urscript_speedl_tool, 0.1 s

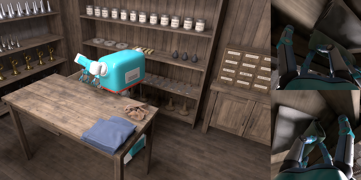R -388 1033 1855, -28 82 -50, -57 -56 -60, 3, tips 0 -5 121, 76 0 122, 0 11 122, -76 0 122. L -533 1030 1936, -28 81 -51, 57 57 59, 3, tips 0 9 121, 75 0 122, 0 -8 122, -76 0 122. Base. Camera 1774, 2 50 86, 100 -3 0

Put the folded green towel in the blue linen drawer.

speedl(in_tool([-0.004, -0.057, 0.008, 0.11, -0.03, 0.00]), a=5) # right
rq_move(255) # right
set_thumb([0.000, 0.000, 0.000]) # right
set_index([0.000, 0.000, 0.000]) # right
set_middle([0.000, 0.000, 0.000]) # right
set_ring([0.000, 0.000, 0.000]) # right
speedl(in_tool([0.014, 0.061, 0.014, -0.11, 0.07, 0.07]), a=5) # left
rq_move(254) # left
set_thumb([0.000, 0.000, 0.000]) # left
set_index([0.000, 0.000, 0.000]) # left
set_middle([0.000, 0.000, 0.000]) # left
set_ring([0.000, 0.000, 0.000]) # left
set_base([0.000, 0.000, 0.00])
